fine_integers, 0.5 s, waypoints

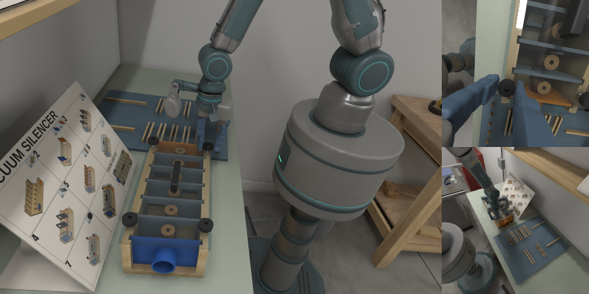R 422 136 127, 1 1 -100, 100 2 1, 31. Base. Camera 353 820 621, 2 -81 -58, -98 -12 14
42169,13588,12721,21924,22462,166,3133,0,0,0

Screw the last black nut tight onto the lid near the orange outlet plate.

41843,13006,12781,25462,18290,23,2179,3,14,2
